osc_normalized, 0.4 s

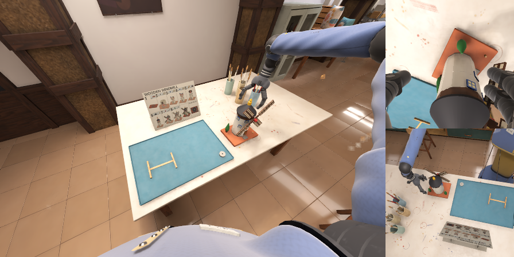R 875 -451 234, -15 25 -96, -69 -72 -7, 119, tips 0 -73 177, 15 68 178, -15 68 178. Base. Head -3 47. Camera 138 -12 776, 68 -3 -74, -5 -100 0

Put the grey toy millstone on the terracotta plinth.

[-0.160, 0.144, 0.450, 0.002, -0.054, -0.232, -0.22, 0.000, 0.062, 0.001, 0.000, -0.084, -0.001, 0.000, -0.084, -0.001, 0.000, 0.000, 0.000, 0.000, 0.000]
